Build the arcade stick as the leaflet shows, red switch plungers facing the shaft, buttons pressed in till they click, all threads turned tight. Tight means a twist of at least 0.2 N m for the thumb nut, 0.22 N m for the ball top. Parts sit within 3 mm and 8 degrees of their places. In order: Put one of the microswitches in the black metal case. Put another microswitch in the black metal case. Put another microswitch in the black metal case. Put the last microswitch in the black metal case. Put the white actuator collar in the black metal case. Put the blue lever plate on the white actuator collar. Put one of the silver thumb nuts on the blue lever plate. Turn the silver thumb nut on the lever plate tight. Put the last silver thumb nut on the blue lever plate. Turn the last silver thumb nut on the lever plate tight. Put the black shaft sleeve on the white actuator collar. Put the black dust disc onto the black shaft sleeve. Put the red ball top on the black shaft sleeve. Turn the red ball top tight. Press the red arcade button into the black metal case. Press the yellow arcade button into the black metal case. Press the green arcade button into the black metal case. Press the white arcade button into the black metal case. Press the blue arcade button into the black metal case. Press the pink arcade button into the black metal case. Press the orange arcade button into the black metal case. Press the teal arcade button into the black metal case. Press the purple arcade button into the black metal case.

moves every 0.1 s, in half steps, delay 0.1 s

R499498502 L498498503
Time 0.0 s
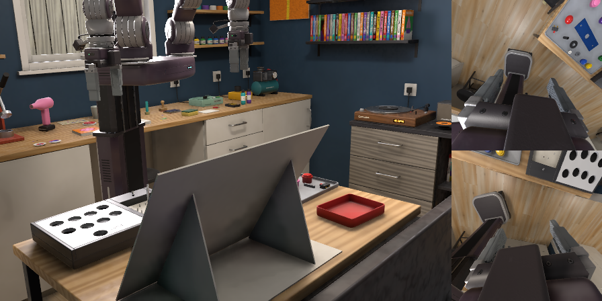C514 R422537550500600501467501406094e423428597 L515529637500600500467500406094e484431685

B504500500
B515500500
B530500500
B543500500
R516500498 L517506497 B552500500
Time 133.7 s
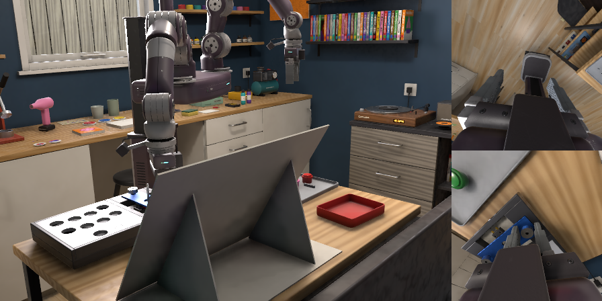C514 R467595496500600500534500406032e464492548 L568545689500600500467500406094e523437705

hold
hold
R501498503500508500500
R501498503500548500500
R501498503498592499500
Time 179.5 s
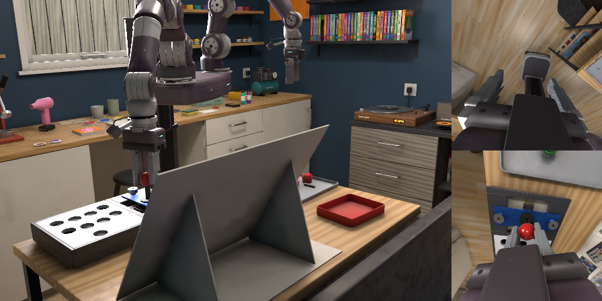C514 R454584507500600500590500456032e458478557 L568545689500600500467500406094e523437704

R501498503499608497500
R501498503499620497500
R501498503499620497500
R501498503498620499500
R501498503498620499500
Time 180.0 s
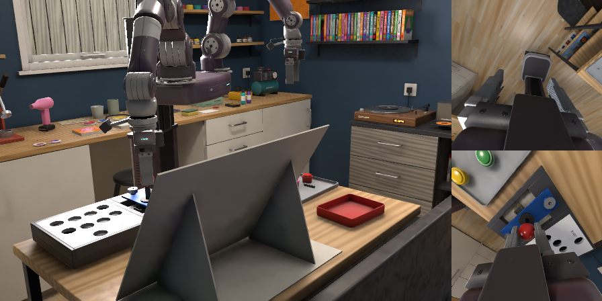C514 R455584508500600501513501401032e458478557 L568545689500600500467500406094e523437704

R501498503498620499500
R501498503498620499500
R501498503498622499500
R501498503498622499500
R501498503498620499500
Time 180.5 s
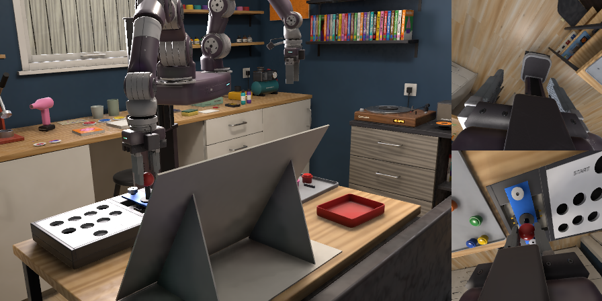C514 R455584508500600501417500444032e458478557 L568545689500600500467500406094e523437704

R501498503498620499500
R499498502498620499500
R499498502498620499500
R499498502498620499500
R501498503498620499500e500504507 Le500498500
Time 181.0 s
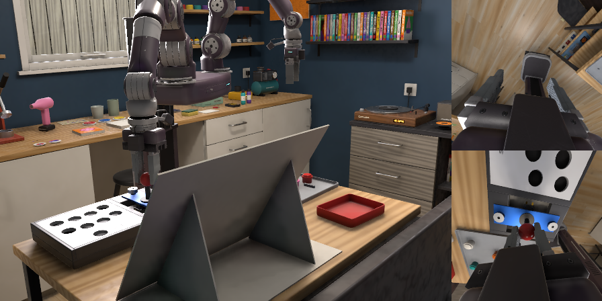C514 R455584508500600501412499548032e458478557 L568545689500600500467500406094e523437704

R501498503498620499500
R501498503497620498500
R501498503497622498500
R501498503498622499500
R501498503497620501500
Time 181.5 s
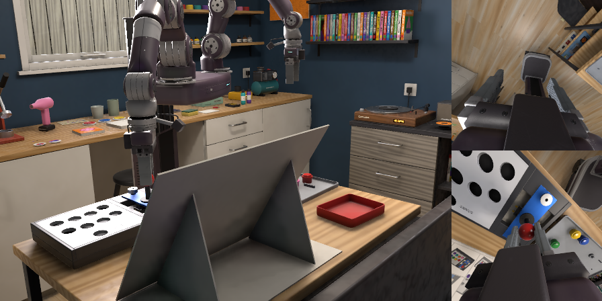C514 R455584507500600501503499600032e458479558 L568545689500600500467500406094e523436704

R501498503497620501500
R501498503497620501500
R501498503497608501500
R501498503497584501500
R501498503497554501500
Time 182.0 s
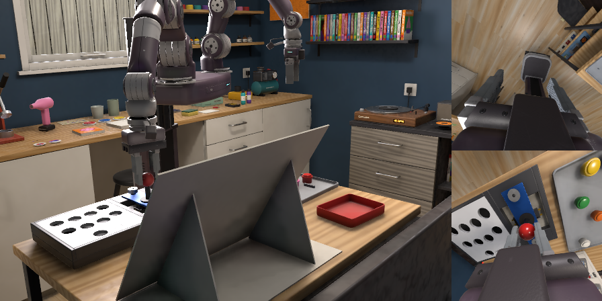C514 R455584507500600501587499549032e457479557 L568545689500600500467500406094e523436704

R501498503497524501500
hold
hold
R501498503500500500510
R501498503500500500509
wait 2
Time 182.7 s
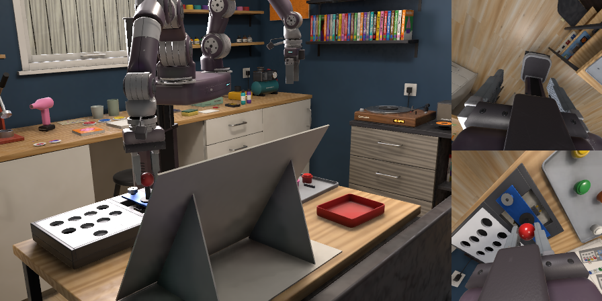C514 R455584507500600500594500533032e457479558 L568545689500600500467500406094e523436704

R501498503499498502500
hold
R499498502500492500500
R499498502500452500500
R499496502500406500500
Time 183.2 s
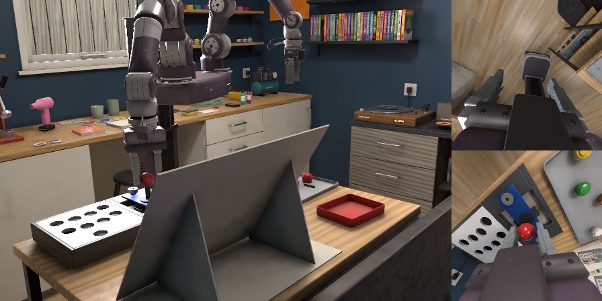C514 R455584507500600500592500539041e458479558 L568545689500600500467500406094e523436704

R499496502500384500500
R498498503500380500500
R499498504499380502500
R501498503499380502500
R499498502502380501500
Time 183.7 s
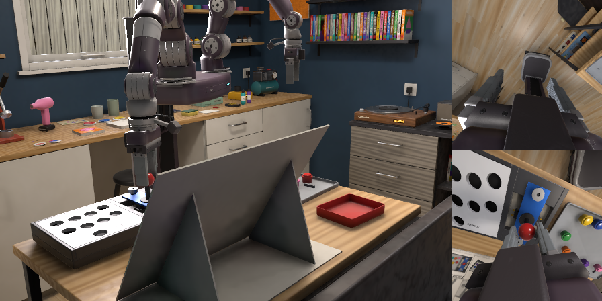C514 R455584508500600500512500599041e458478558 L568545689500600500467500406094e523436704

R499498502502380501500
R499498502500380500500
R499496502500378500500
R499496502500378500500
R501498503499380502500
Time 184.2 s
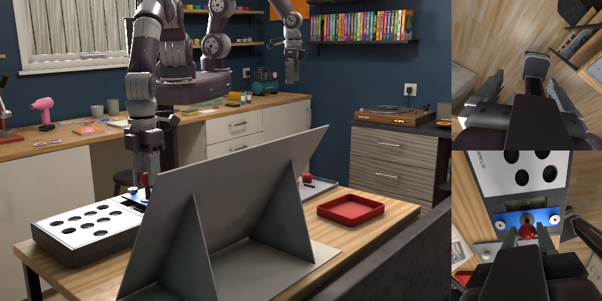C514 R455584507500600500417500555041e457478557 L568545689500600500467500406094e523436704

R501498503499380502500
R499498502499380502500
R499498502502380501500
R498498503502380501500
R499498502499380502500
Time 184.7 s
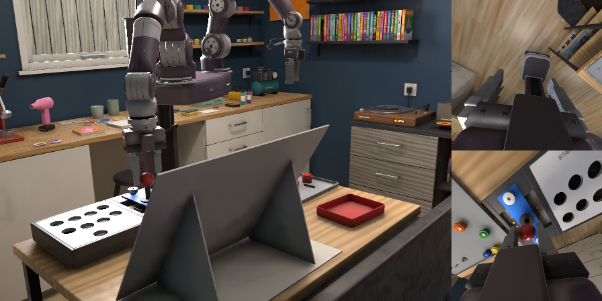C514 R455584507500600500413500451041e457478557 L568545689500600500467500406094e523436704

R499496502499380502500
R501496503499380502500
R501498503500380500500
R499498502500380500500
R499498502499380502500
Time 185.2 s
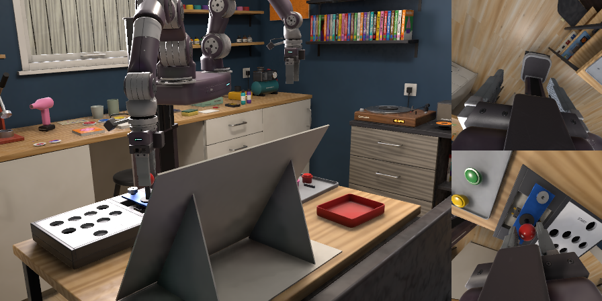C514 R455584508500600500504500400041e457478557 L568545689500600500467500406094e523436704

R499498502499380502500
R499498504499382502500
R499496502500404500500
R499496502500430500460
R499498502500462500500
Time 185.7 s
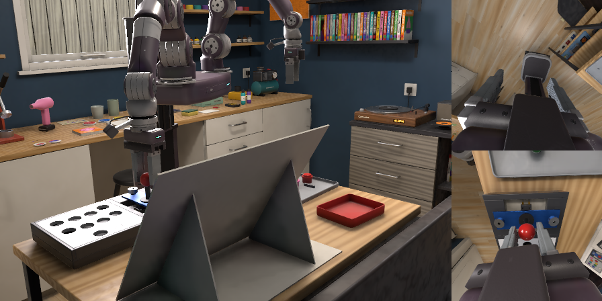C514 R455584507500600500585500448041e457478557 L568545689500600500467500406094e523436704

hold
hold
R501498503500508500500
R501498503500550500500
R501498503500594500500
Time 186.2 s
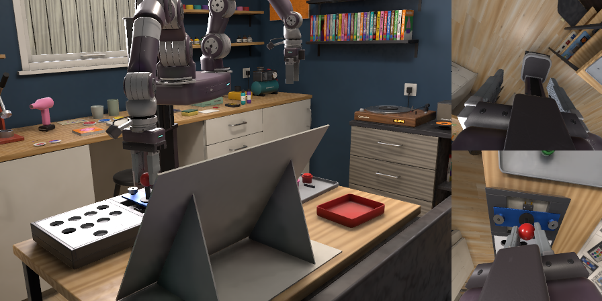C514 R455584507500600500588500452032e457478557 L568545689500600500467500406094e523436704

R501498503500616500500
R501498503498620499500
R501498503498620499500
R501498503499620497500
R501498503499620497500
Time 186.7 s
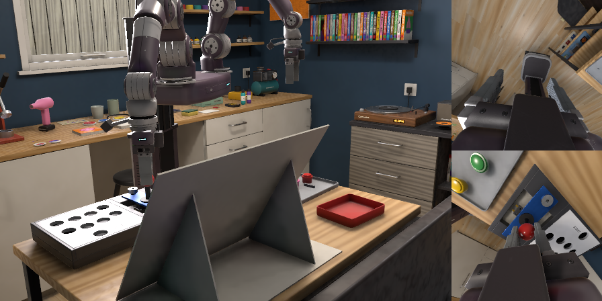C514 R455584507500600500502500400032e458478557 L568545689500600500467500406094e523436704

R501498503498620499500
R501498503498620499500
R501498503498622499500
R501498503498622499500
R501498503499620497500
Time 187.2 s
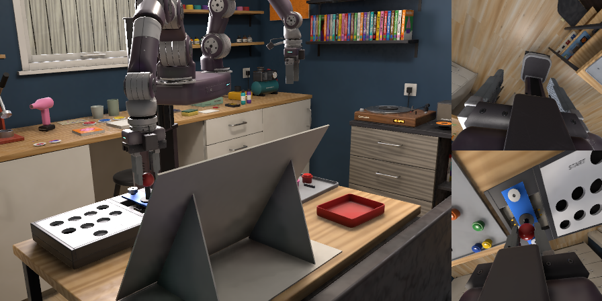C514 R455584507500600500412500453032e458478557 L568545689500600500467500406094e523436704

R501498503499620497500
R501498503499620497500
R501498503499620497500
R501498503499620497500
R501498503499620497500
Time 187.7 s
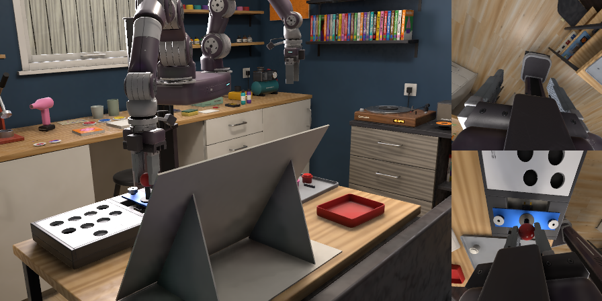C514 R454584508499600501418499557032e458478557 L568545689500600500467500406094e523436704

R501498503497620498500
R501498503497622498500
R501498503497622498500
R501498503497620498500
R501498503497620498500
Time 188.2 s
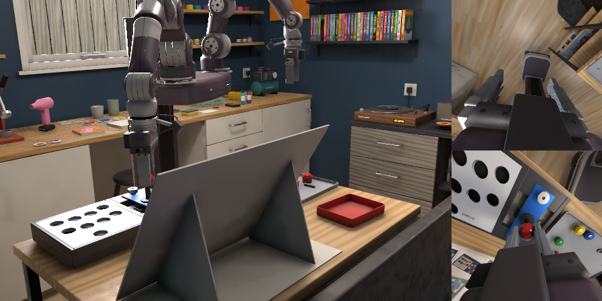C514 R455584508499600501514499599032e458478557 L568545689500600500467500406094e523436704

R501498503496620499500
R499498502497616501500
R499498502497596501500
R499498502497570501500
R499498502499538502500
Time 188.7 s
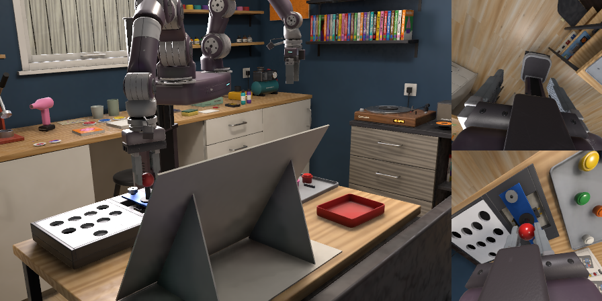C514 R455584508500600501590499544032e457478557 L568545689500600500467500406094e523436704

R499498502499514502500
hold
hold
R499498502499500502510
hold
hold
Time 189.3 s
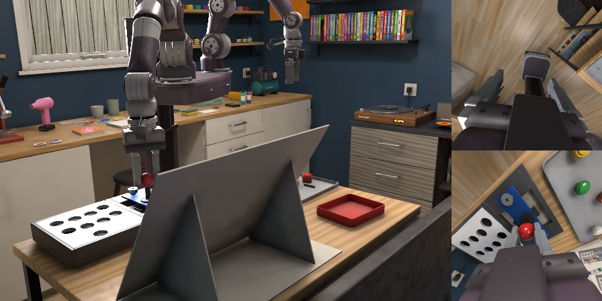C514 R455584508500600500594500534034e457478557 L568545689500600500467500406094e523436704

hold
R501496503500476500500
R501496503500432500500
R499498502500400500500
R499498502500388500500
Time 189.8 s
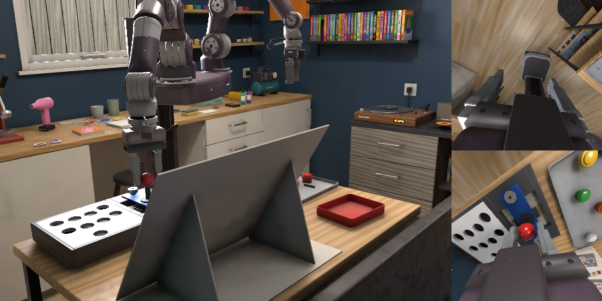C514 R455584508500600500585500553042e458478557 L568545689500600500467500406094e523436704

R499498502499388502500
R499498502499388502500
R501498503500388500500
R499498502500388500500
R499498502500388500500
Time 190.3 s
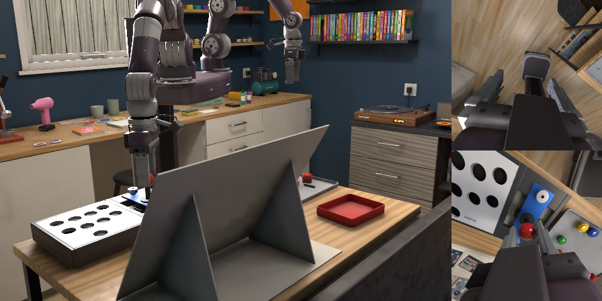C514 R455584507500600500499500600042e458478557 L568545689500600500467500406094e523436704

R498498503501388503500
R498496503501388503500
R501496503500388500500
R501498503500388500500
R499498502500388500500
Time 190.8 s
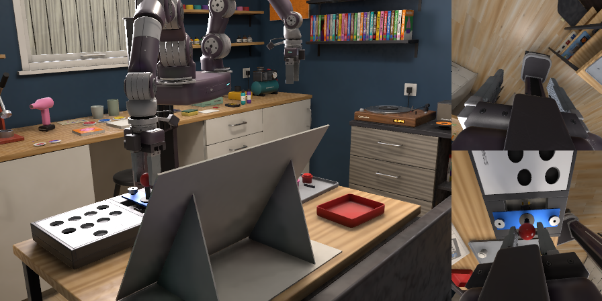C514 R455584508500600500414500551042e457478557 L568545689500600500467500406094e523436704

R499498502500388500500
R499498502499388502500
R501498503499388502500
R501496503501388503500
R499496502501388503500
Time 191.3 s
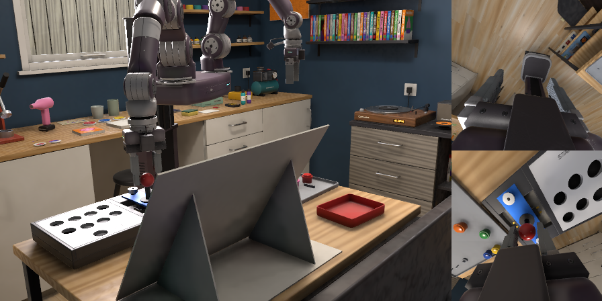C514 R455585508500600500412500453042e457478557 L568545689500600500467500406094e523436704

R499498502500388500500
R499498502500388500500
R498498503499388502500
R499498504499400502500
R501498503500422500500
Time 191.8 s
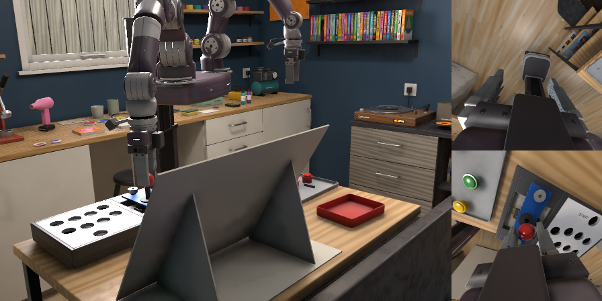C514 R455584507500600500495500400042e457478557 L568545689500600500467500406094e523436704

R499498502500450500460
R499498502500478500460
R499498502500496500463
hold
R499498502500526500500
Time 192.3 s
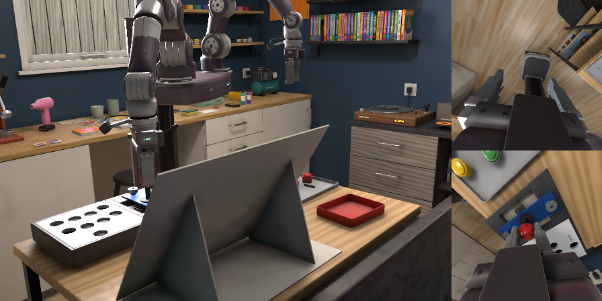C514 R455584508500600500534500406033e457478557 L568545689500600500467500406094e523436704

R499498502500572500500
R499498502500606500500
R499498502498616499500
R499498502498616499500
R499498502498616499500
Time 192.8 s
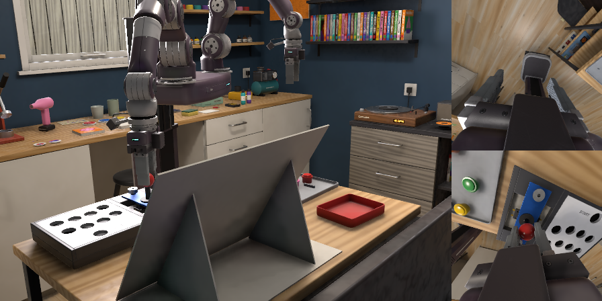C514 R455584507500600500470500405033e458478557 L568545689500600500467500406094e523436704

R501498503498618499500
R501498503499618497500
R501498503499618497500
R499498504499616497500
R501498503499616497500
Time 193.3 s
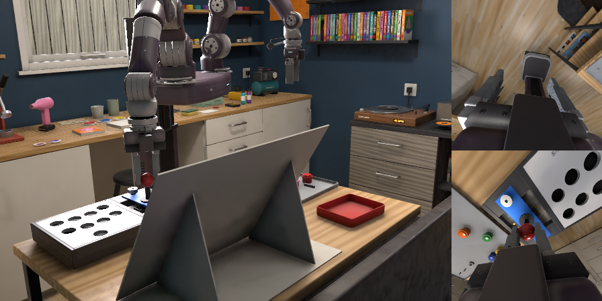C514 R455584507500600500402500481033e458478557 L568545689500600500467500406094e523436704

R501498503499618497500
R501498503499618497500
R501498503499618497500
R501498503498618496500
R501498503497618498500
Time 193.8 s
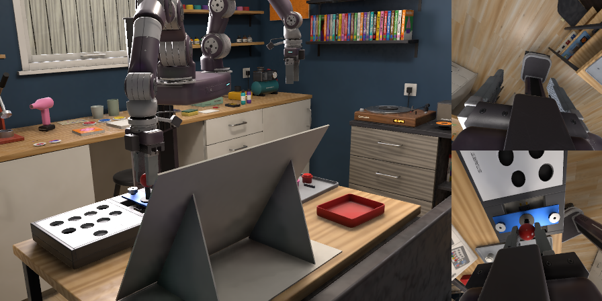C514 R454584507499600501436499577033e458478557 L568545689500600500467500406094e523436704

R501498503497604498500
R501498503497582498500
R501498503497552498500
R501498503497524498500
hold
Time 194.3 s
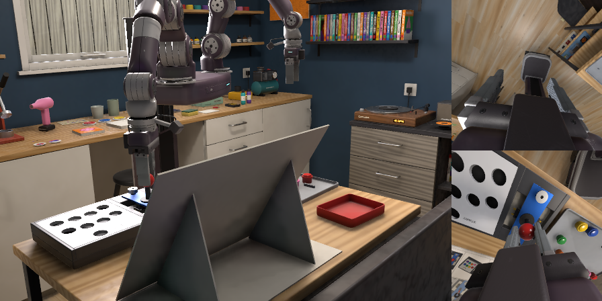C514 R454585508500600501513499599033e457478557 L568545689500600500467500406094e523436704

R501498503497500501500
hold
hold
R501498503497526501500
R501498503497550501500
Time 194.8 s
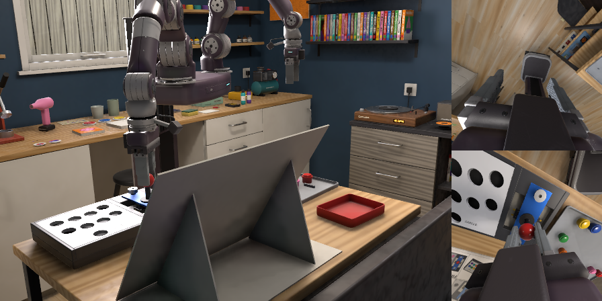C514 R454585508500600501518499598033e457478557 L568545689500600500467500406094e523436704

R502498501497540501500
hold
hold
hold
R501498503497526501500
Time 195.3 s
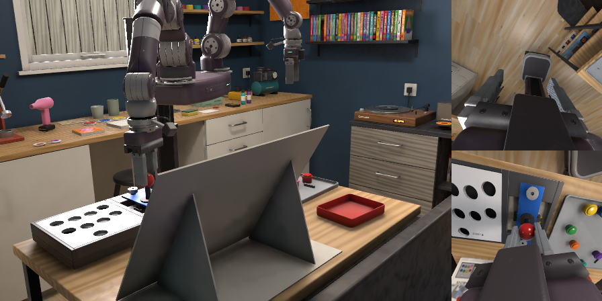C514 R454585508500600501540499592033e457478557 L568545689500600500467500406094e523436704

R501498503497550501500
R501498503497540501500
hold
hold
hold
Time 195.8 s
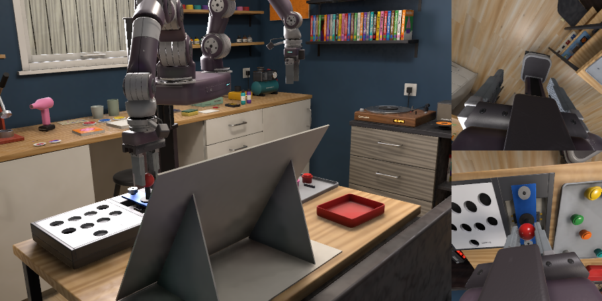C514 R454585508500600501561499579033e457478557 L568545689500600500467500406094e523436704

R502498501497528501500
R502498501497552501500
R502498501497540501500
hold
hold
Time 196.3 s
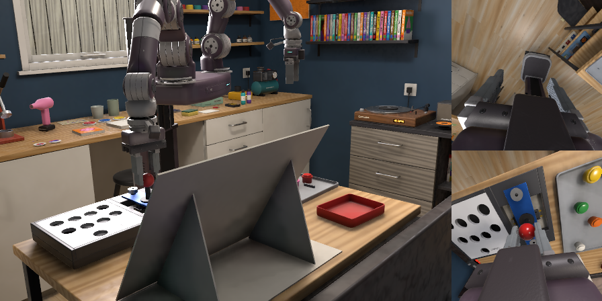C514 R455585508500600501578499562033e457478557 L568545689500600500467500406094e523436704

hold
R502498501499500502510
R502498501499500502509
hold
R499498502
hold
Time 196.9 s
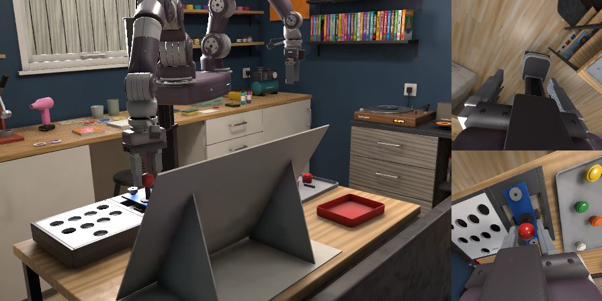C514 R455585508500600501579500562042e458478557 L568545689500600500467500406094e523436704

hold
hold
R499496502500466500500
R499496502500430500500
R499498502500416500500
R501498503500418500500
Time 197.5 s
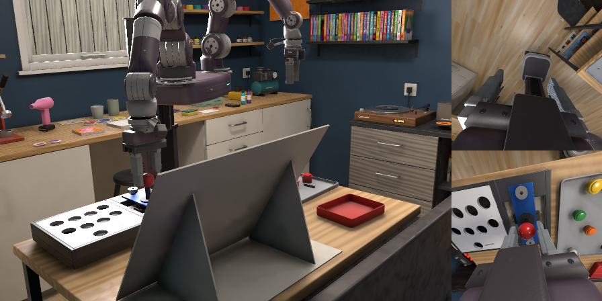C514 R455584507500600500561500579042e458478557 L568545689500600500467500406094e523436704

R501498503500432500500
R499498502500450500460
R498498503500472500460
R498498503500490500490
R498498503500500500490
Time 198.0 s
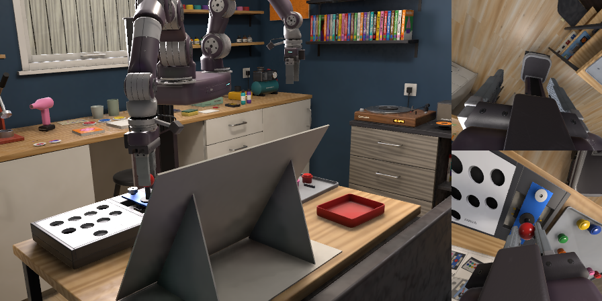C514 R455585507500600500512500599033e458478557 L568545689500600500467500406094e523436704

R499498502500504500490
R499498502500524500500
R499498502500546500500
R498498503498548499500
R498498503498536499500
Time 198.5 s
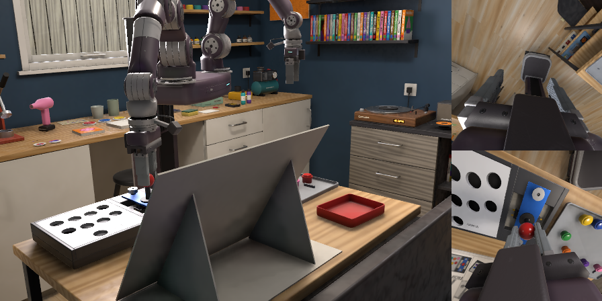C514 R455585507500600500527500596033e458478557 L568545689500600500467500406094e523436704

R498498503500522500500
hold
hold
hold
R498498503500502500510
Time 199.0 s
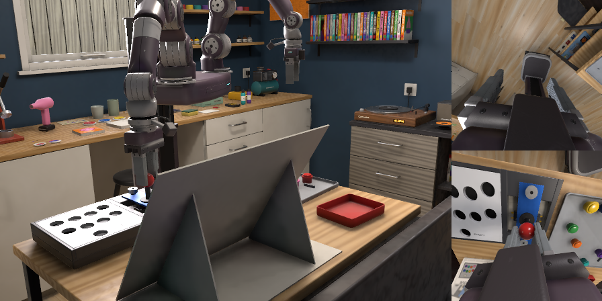C514 R455585507500600500543500590033e457478557 L568545689499600500467500406094e523436704

R498498503500502500509
hold
hold
hold
hold
R501472503
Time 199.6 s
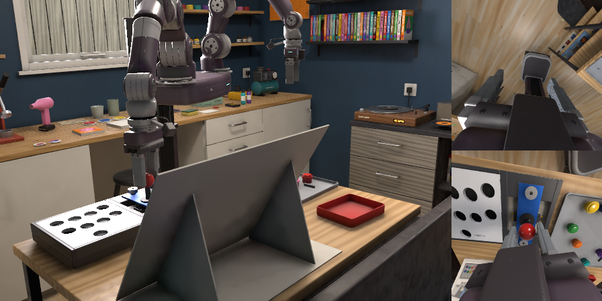C514 R455585508500600500544500590042e457478557 L568545689500600500467500406094e523436704

R502444504
R511424509500498500500
R525422517
R553436532500496500500
R582458547500496500503
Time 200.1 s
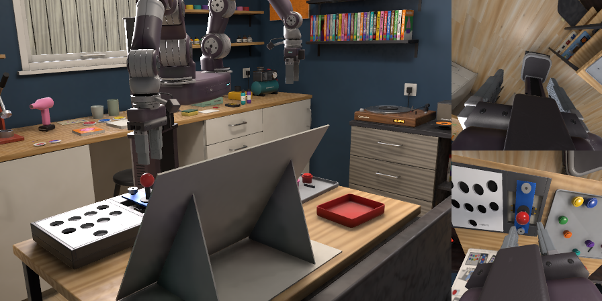C514 R458570510500600500543500590042e459468562 L568545689500600500467500406094e523436704

R605484559500496500500e530474520 Le494506501
R617504565503494499500
R621518568503494499500
R621524568501494498500
R620528569
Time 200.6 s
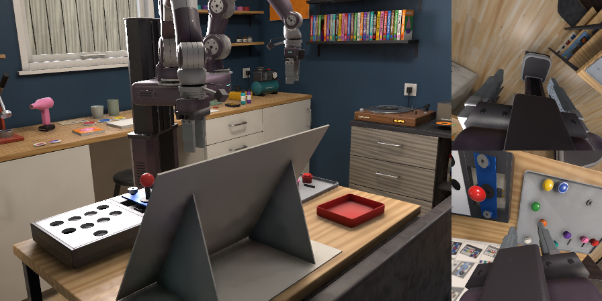C514 R486569525499600500538500592045e474460570 L568545689500600500467500406094e522437705

R619530571501494498503
R619530571501494498500
R620530569501494498500
R620530569499494497500
R620530569
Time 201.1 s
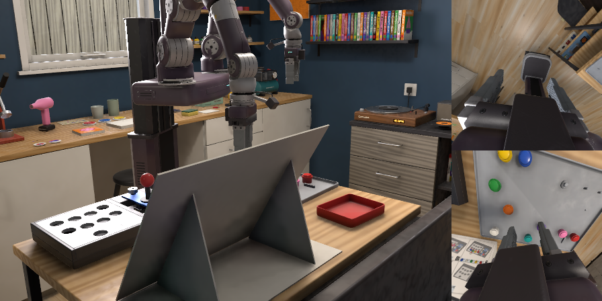C514 R518577542499600500534501594048e493463576 L568545689500600500467500406094e522437705

R620530569502496497500
R620530569502494497500
R617530570501494498500
R615532566499494497500
R600540559
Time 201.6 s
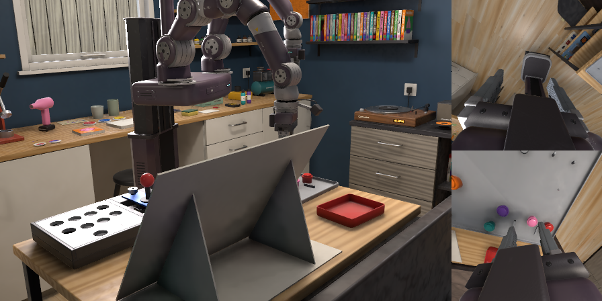C514 R548585559498600500530501595048e512472585 L568545689500600500467500406094e522437705

R579548547501496496500
R548550529
R522546514501498498500
R507534507
R501518503
